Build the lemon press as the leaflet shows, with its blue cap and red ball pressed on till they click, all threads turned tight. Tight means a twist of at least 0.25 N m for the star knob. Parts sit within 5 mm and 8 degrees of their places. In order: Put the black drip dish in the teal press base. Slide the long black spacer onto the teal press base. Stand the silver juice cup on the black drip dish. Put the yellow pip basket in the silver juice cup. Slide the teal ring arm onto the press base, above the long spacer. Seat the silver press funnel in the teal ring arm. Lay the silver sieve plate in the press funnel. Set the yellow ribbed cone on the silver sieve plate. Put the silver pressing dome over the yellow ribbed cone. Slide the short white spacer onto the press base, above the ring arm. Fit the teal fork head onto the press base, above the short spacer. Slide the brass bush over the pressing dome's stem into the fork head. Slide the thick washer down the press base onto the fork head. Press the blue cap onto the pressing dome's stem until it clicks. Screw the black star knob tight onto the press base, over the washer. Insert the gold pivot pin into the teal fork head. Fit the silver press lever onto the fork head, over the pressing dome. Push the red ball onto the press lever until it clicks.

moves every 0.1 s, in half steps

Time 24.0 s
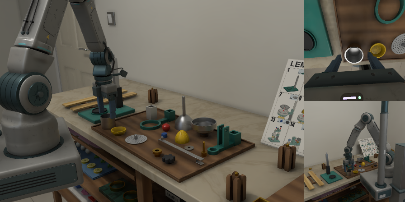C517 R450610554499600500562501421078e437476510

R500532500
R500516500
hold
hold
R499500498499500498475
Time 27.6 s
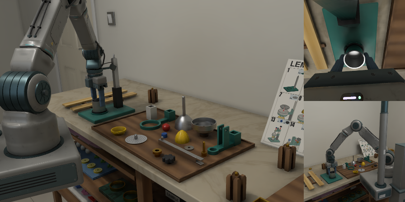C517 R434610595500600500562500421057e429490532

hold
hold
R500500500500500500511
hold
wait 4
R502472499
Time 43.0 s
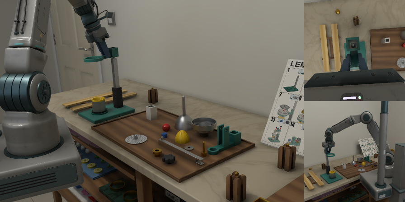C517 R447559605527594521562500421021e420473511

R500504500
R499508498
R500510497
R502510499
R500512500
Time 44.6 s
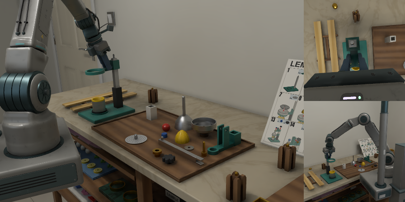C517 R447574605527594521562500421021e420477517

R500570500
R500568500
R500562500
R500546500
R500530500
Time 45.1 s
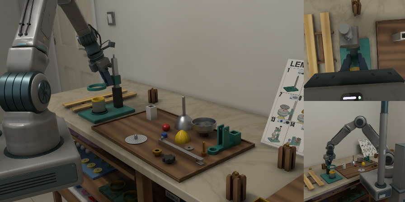C517 R447590605527594521562500421021e420482524

R500520500
R502516499
hold
hold
R500500500
hold
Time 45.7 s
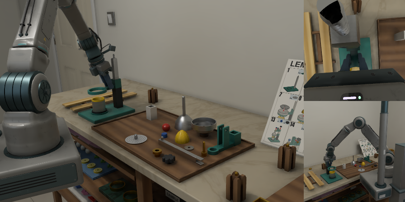C517 R447594605527594521562500421021e420483526

R500500500498500501510
hold
hold
hold
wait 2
R495474491
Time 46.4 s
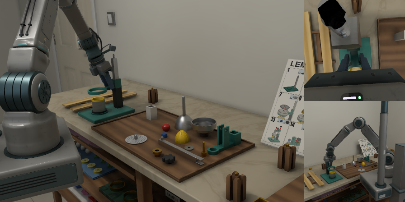C517 R447594605527594520562499421031e420483526

R492448478
R503434456498500501500
R522438435495500504540
R545450419495500507540
R557460409494500508540
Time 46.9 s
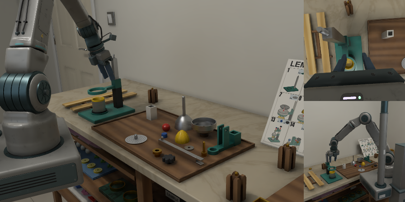C517 R451580593525595519562499421061e422474511

R562468405494500508540
R562470405494500508537
R565472405494500508500
R566474407494500508500
R571480410494500508500
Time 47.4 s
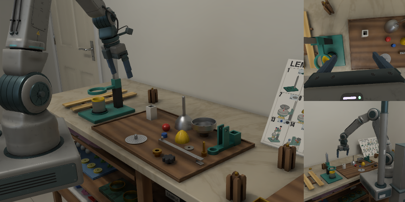C517 R466573571519597514562500422108e426467494

R577486414494500508500
R583492419494500508500
R587498423494500508500
R592504429495500507500
R595510433495500507500
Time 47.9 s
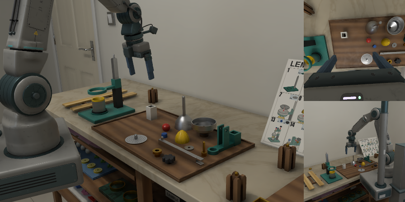C517 R489571549511599509562501422108e432466488

R599516437495500507500
R600524442492502506500
R602528447494502505500
R600528452495500507500
R600528449495500507500
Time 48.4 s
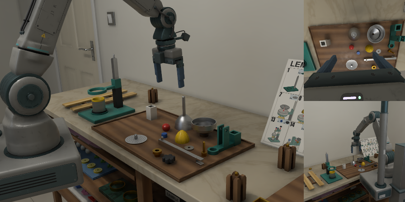C517 R512576536506600505562501421108e448473490

R599534450495500507500
R594548454495500504500
R584564460495500504500
R563584469497500503500
R542596479498500501500
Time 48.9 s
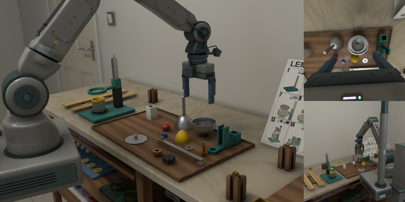C517 R536588524500600501562501422108e469486493

R522586489
R507564496500500500500
R500534500
hold
hold
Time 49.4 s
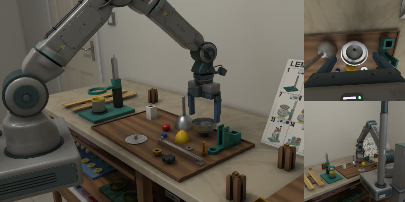C517 R540605522499600500562501422108e476493495

R500500500
R500504500
R500520500
R500534500
R500536500
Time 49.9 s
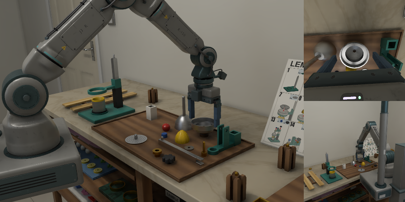C517 R540608522499600500562501422108e477495495

R500526500
R499514498
hold
hold
R500500500499500498474
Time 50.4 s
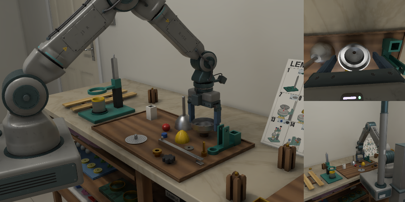C517 R540612522499600500562501422108e478497496

hold
R501500502500500500500
hold
hold
R500498500500500500494
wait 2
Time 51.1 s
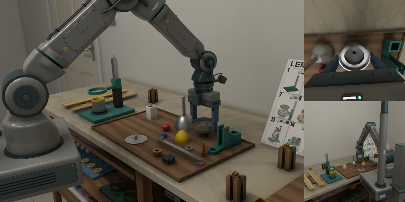C517 R540612522499600500562500422087e478497496

R498474501
R494444502
R479418507
R462410513
R439418524
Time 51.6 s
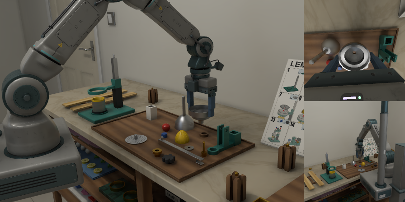C517 R536598524500600500562500421087e471488494

R420432532
R410448535
R407458538
R404462537
R402462539
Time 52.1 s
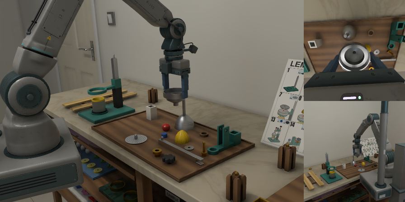C517 R514584532500600500562500422087e453476493

R402462539
R404464540500500500500
R403466543
R404468547
R407474551
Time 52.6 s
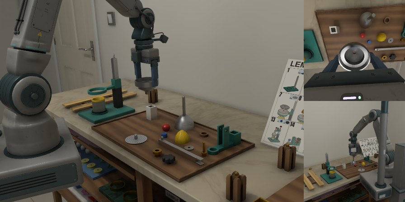C517 R491576542500600500562500421087e437468490

R409478556
R411484562
R412490567
R416496571
R420500576502500499500
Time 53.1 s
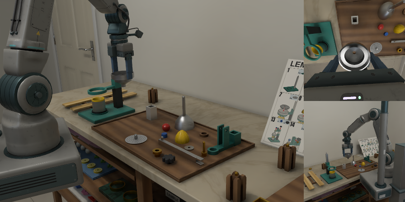C517 R466572559500600500562500422087e429467493

R424506581
R428512582
R430514586
R432514584
R431516583
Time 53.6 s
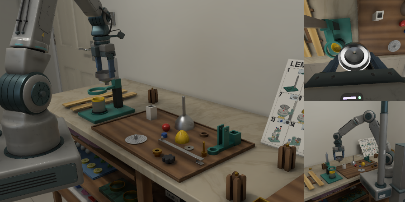C517 R447574580501600500562499421087e428472506

R434520580
R447534567
R461548547
R479552525
R492546509
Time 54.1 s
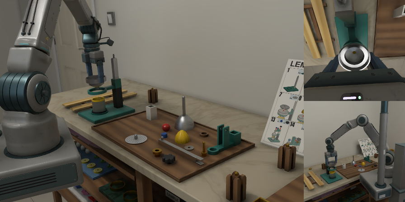C517 R434583595501600500562499422087e426480520

R498528501
R502510499
hold
hold
hold
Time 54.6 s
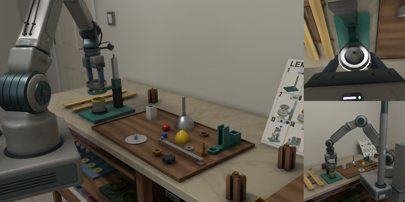C517 R434588595501600500562500422087e427481521

R500502500502500499500
R500506500
R499510498
R500510500
R500510500
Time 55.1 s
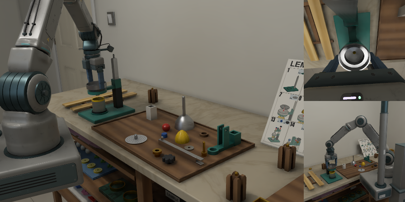C517 R434590595501600501562500422087e426481522

R500510500
R502512499
R502512499
R502510499
hold
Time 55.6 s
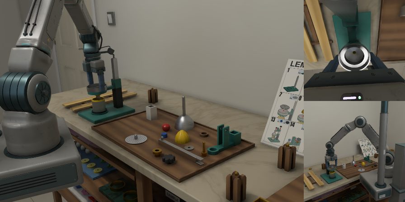C517 R434592595501600501562500422087e427482523

hold
R500502500500500500512
hold
hold
hold
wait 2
